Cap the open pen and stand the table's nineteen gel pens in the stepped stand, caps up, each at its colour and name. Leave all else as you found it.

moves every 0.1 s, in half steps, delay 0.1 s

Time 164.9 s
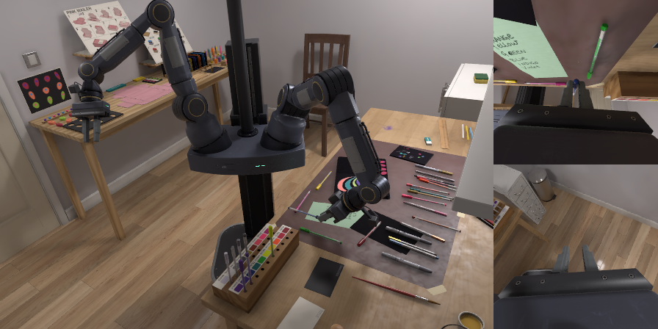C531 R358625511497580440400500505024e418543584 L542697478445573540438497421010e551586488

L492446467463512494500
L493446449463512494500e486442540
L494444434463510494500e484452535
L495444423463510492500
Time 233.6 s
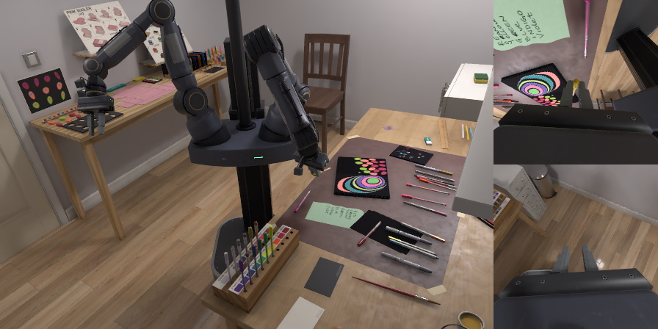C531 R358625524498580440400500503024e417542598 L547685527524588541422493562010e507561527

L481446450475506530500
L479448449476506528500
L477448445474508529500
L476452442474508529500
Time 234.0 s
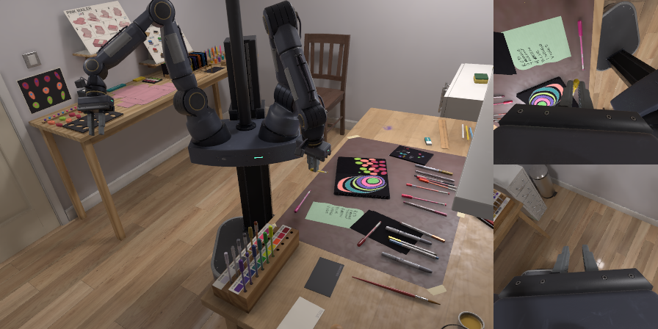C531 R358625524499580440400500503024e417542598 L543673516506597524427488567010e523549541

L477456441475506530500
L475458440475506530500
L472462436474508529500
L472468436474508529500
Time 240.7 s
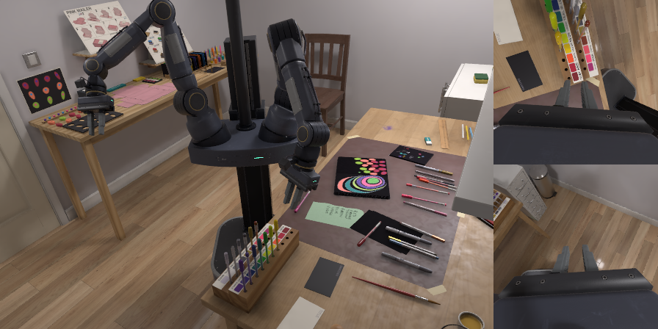C531 R358625524498580440400500503024e417543598 L516669461468594491443489582020e522560523

L508526554526490471500e429518502
L508526554526490471500e432524501
L508528554525490473500e433530499
L509530552525488473500
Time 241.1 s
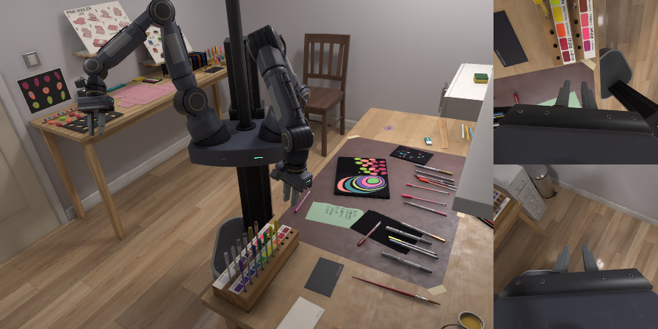C531 R358625524498580440400500503024e417542598 L517675474491599510434487574020e507564524

L509530552526488471500
L510530550524490472500
L510532550524490472500
L511534548525490473500
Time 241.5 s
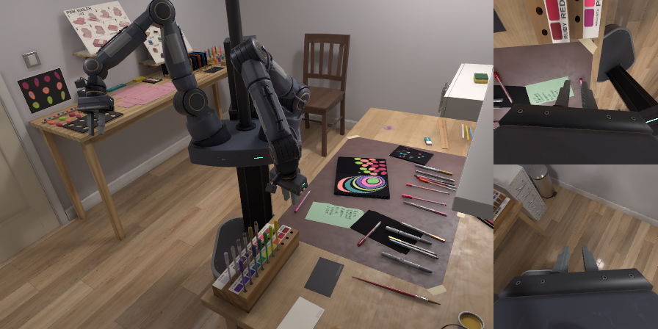C531 R358625524498580440400500503024e417543598 L519682485510596527425489566020e495572523

L512534547525490473500
L512536547526488471500
L511536544525488473500e456572484
L512536542524490474500
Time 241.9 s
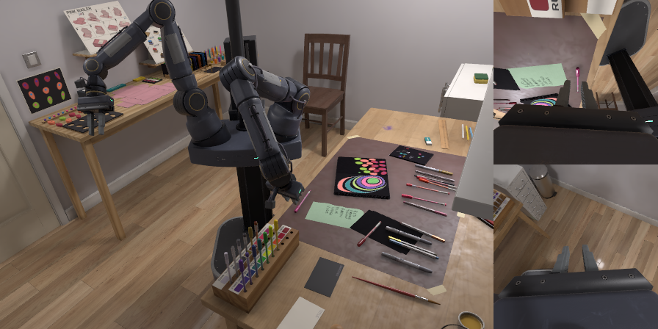C531 R358625524498580440400500503024e417543598 L521688493524587543419493559020e485584520

L513534540522490475500
L511530535517492480500
L509526530513494489500
L507520522507498495500
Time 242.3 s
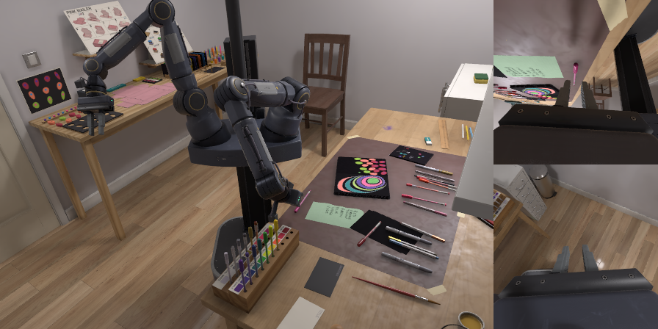C531 R358625524498580440400500503024e417542598 L523696502535572559414499552020e479598517

hold
hold
L502498501
hold
hold
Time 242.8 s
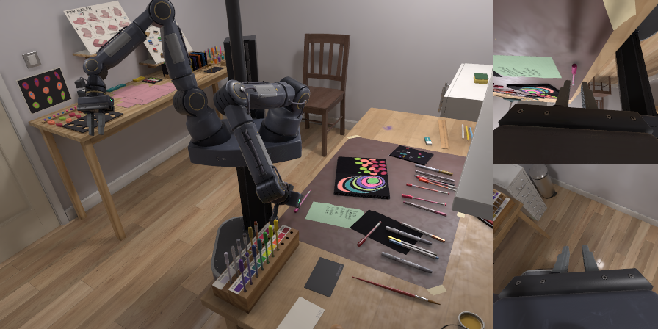C531 R358625524498580440400500503024e417542598 L524698504536570561414499551020e478600516

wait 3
L509512505500500500496
L513526509498498499500
L512534511
L510534507
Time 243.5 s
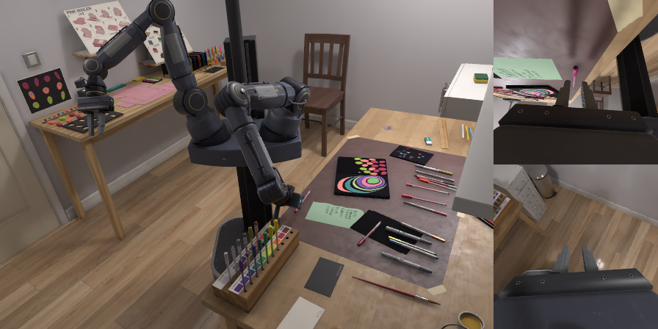C531 R358625524498580440400500503024e417542598 L525701504536570561414500551016e479602515

L506528505
L504522502
hold
hold
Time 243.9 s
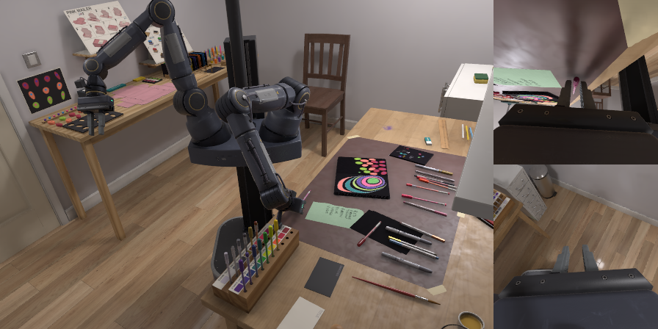C531 R358625524498580440400500503024e417542598 L526707505536571561414500551016e480606514

hold
L501500503500500500484
hold
hold
L502498501
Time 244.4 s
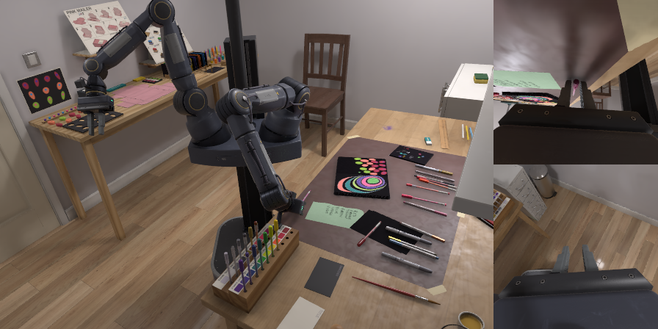C531 R358625524498580440400500503024e417542598 L526708505536571561414500551016e480607513

hold
hold
L502494501e496502503
L502484501e494494508
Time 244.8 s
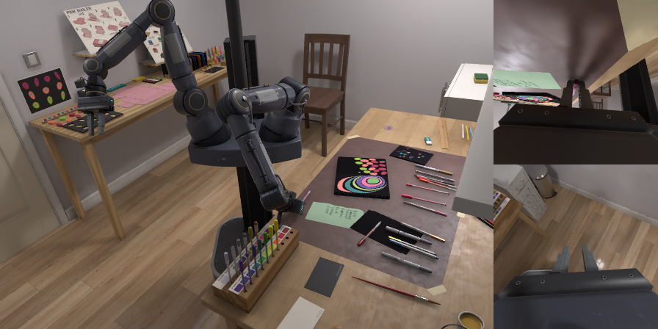C531 R358625524498580440400500503024e417542598 L526707505536571561414500551010e480606513

L501470503
L501456503
L502458501
L502476501
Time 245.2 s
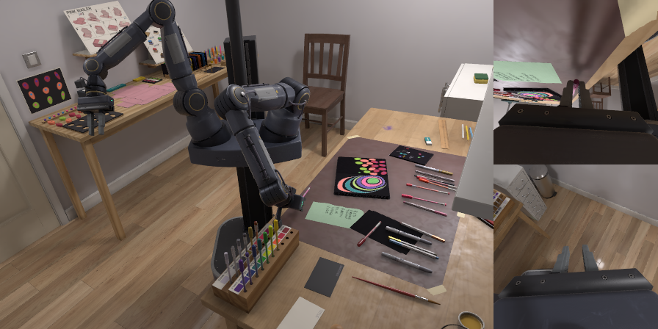C531 R358625524498580440400500503024e417543599 L526703505536571561414500551010e479603516

hold
hold
hold
hold
L501490498494504508500
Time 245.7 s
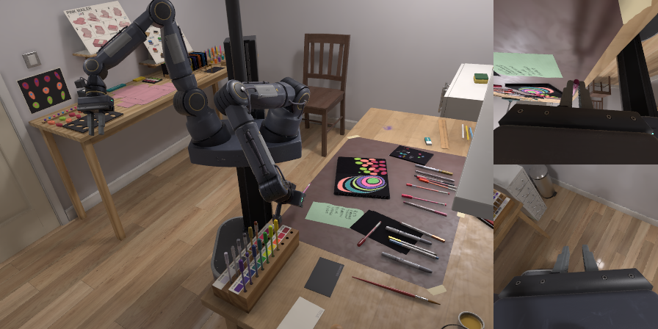C531 R358625524498580440400500503024e417543598 L526699505536571561414500551010e479600516

L501480494486506518500
L498470490480508526500
L497466487478510529500
L496464487477510531500e535420523
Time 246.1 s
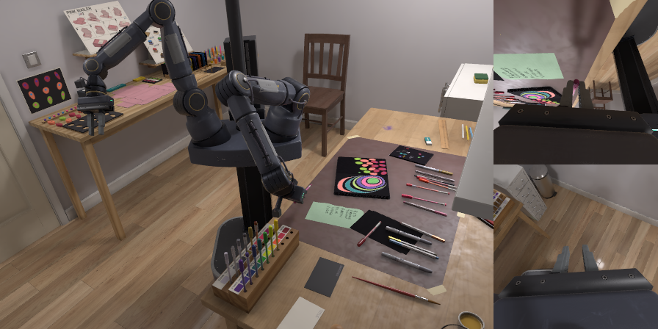C531 R358625524499580440400500503024e417543598 L526696504530579554416495554010e482591518

L496462487477510531500
L497464487475510530500
L497464487475512530500
L496464487476512533500
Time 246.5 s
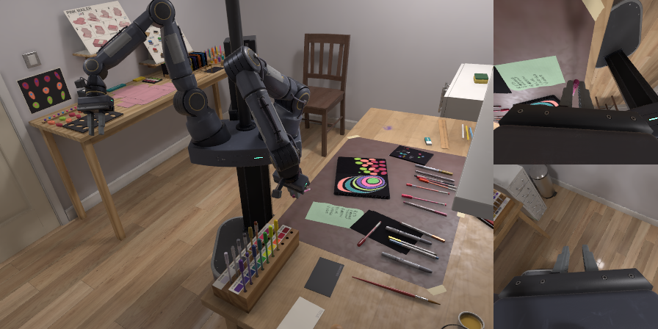C531 R358625524499580440400500503024e417543598 L525688501515592538422487561010e491575523

L495464484477510531500
L496464482477510531500
L495466484477510531500
L495466484476510533500e582456524
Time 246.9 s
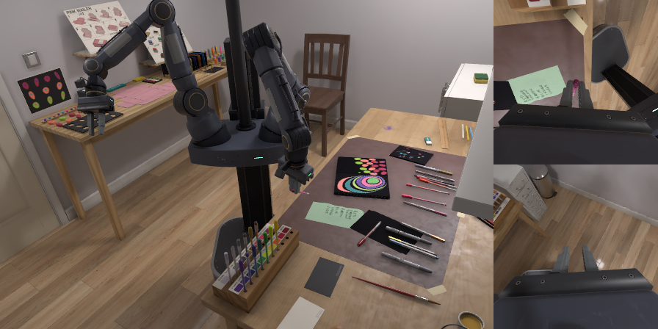C531 R358625524499580440400500503024e417543598 L523681497495598521431482570010e506561528

L493466483476510533500
L492466480475510532500
L492466480475510530500
L492466480477510531500
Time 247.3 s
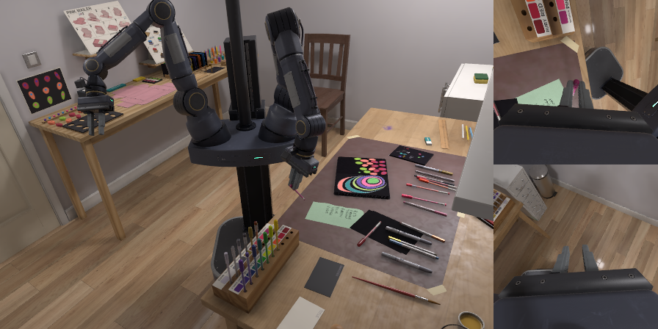C531 R358625524499580440400500503024e417543598 L522674493473596505441480578010e524553533

L490468479477510531500
L490470475476510533500
L490472472476510533500
L489476469476510533500
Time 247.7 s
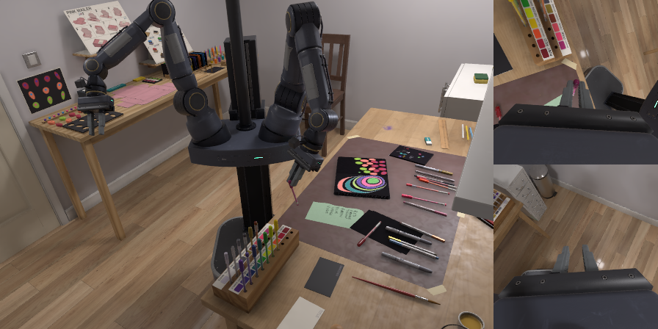C531 R358625524499580440400500503024e417543598 L520668489455589493450482585010e540551536

L487482469475510532500
L484488465475510530500e532526469
L484492462475510530500e528534458
L485498463477510531500e529542452
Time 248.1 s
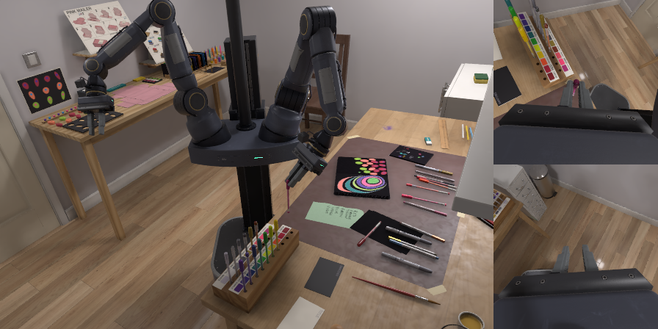C531 R358625524499580440400500503024e417543598 L517664482435574483460487591010e549555533

L485504463476510533500
L487508469478510529500
L488510471480508526500
L490510477486506518500
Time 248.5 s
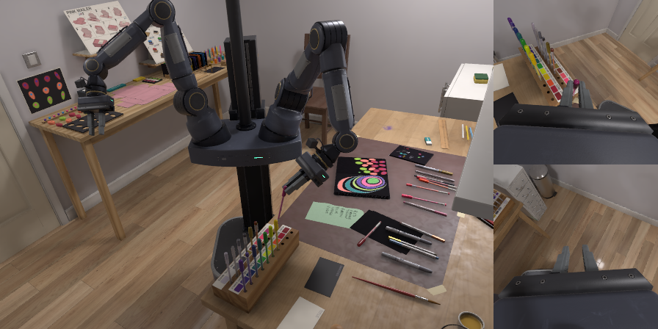C531 R358625524498580440400500503024e417542598 L513664473418552478471495596010e555565522

L491510482493502510500
L495506488496500503500
L498502495
L498500499
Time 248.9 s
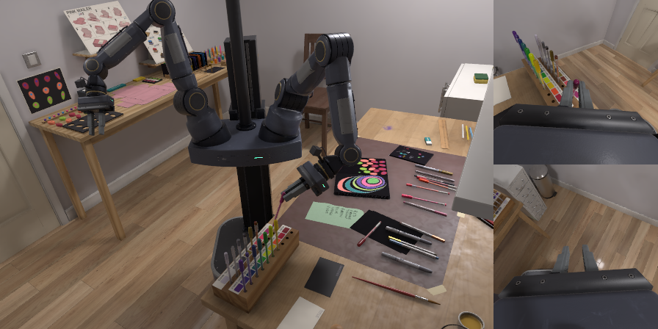C531 R358625524498580440400500503024e417542598 L512666469413543476473499596010e558571517

hold
hold
hold
L504506502500502500500
L508510502
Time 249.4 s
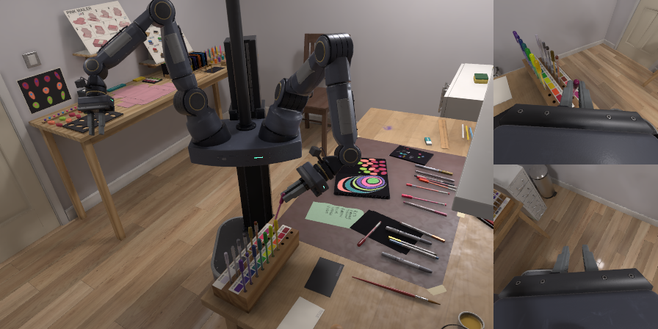C531 R358625524498580440400500503024e417542598 L511667468413544476473500596010e557571517

L510512503
L510508503
L504504502
L496504500502500496500
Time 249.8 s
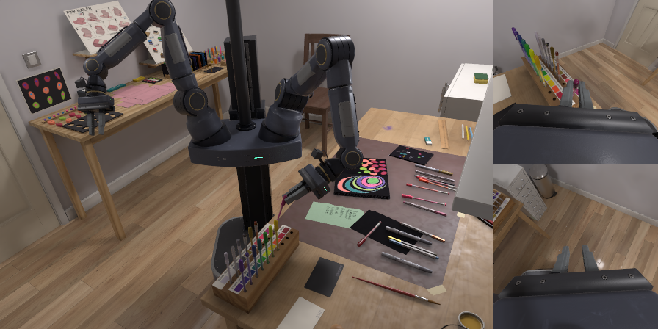C531 R358625524498580440400500503024e417542598 L513669468413543477474500597010e558573516

L486502497505500487500
L479500496505500478500
L471500496508500472500
L467504494508500471500
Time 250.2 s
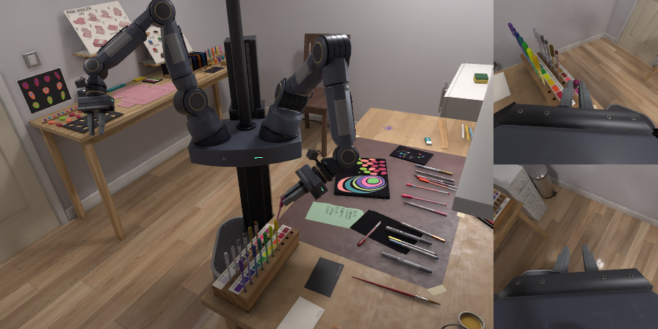C531 R358625524498580440400500503024e417542598 L511670468415549478474499597010e555570516

L468508492508500471500
L474512493507500474500e445484503
L481518497505500482500
L489520499501500489500
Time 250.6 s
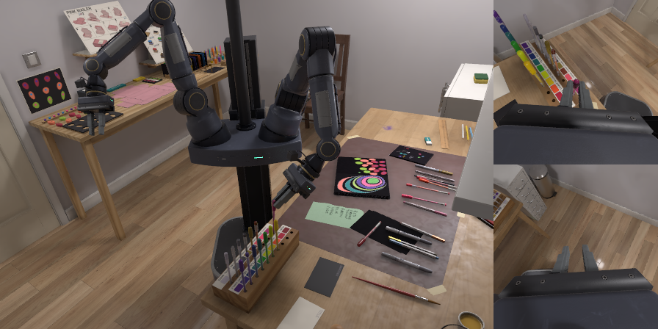C531 R358625524498580440400500503024e417542598 L504671466429568482474499597010e544565518

L496514500500500496500
L499506502
L501502503
hold
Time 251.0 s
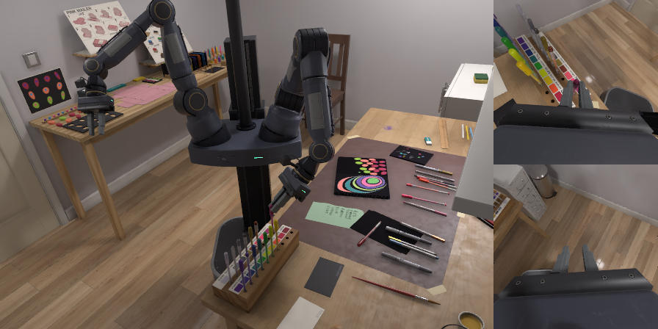C531 R358625524498580440400500503024e417542598 L502675465432571482474500597010e541566517

hold
L501500503500500500510
hold
hold
hold
